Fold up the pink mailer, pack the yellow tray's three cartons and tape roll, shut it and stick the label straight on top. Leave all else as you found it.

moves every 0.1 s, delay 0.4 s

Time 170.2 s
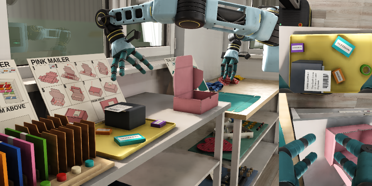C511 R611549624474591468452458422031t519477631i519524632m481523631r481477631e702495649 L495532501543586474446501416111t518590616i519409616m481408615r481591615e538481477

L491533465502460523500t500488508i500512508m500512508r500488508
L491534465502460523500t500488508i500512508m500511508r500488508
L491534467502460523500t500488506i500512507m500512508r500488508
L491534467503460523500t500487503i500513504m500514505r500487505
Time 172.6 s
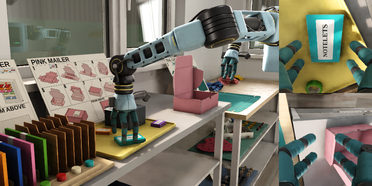C511 R611549624474591468452459422031t519477631i519524632m481523631r481477631e702495650 L487578479500600500539500408078t518548632i519453631m481453631r481547631e551494447

hold
hold
hold
hold
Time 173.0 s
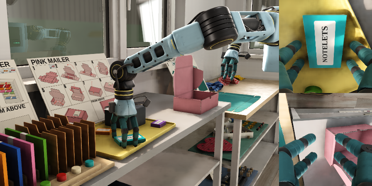C511 R611549624474591468452458422031t519477631i519524632m481523631r481477631e702495650 L487581479500600500539500408078t518548632i519453631m481453631r481547631e550495448

L502498500
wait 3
Lt500496499i500504499m500506500r500494500
Li500504499
Lt500496500i500505500m500506500
Lt500494500i500506500m500506500r500495500
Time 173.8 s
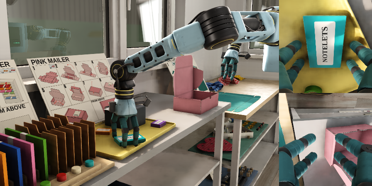C511 R611549624474591468452458422031t519477631i519524632m481523631r481477631e702495650 L487581479500600500539500408078t518548632i519453631m481453631r481547631e550495448

Li500506500m500505500r500495500
Lt500495500i500505500m500505500r500495500
Lt500495500i500505500m500505500r500495500
Lt500495500i500505500m500505500r500495500
Lt500495500i500505500m500505500r500495500
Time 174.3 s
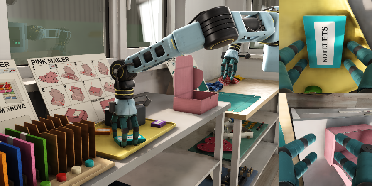C511 R611549624474591468452458422031t519477631i519524632m481523631r481477631e702495650 L487581479500600500539500408067t518542631i519458631m481459631r481541631e550495448

Lt500499500i500502500m500502500r500498500
Lt500495499i500508499m500508499r500492499
Lt500491499i500515498m500515498r500485498
Lt500489498i500518497m500518497r500482497
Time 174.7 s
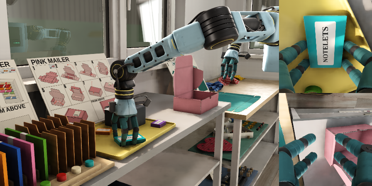C511 R611549624474591468452458422031t519477631i519524632m481523631r481477631e702495650 L487581479500600500539500408055t518535631i519464631m481465631r481536631e550495448

hold
L501500500
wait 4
L501486500
L501470500
L501452500
L502442501
L506441507500503500500
L513447516500506499500
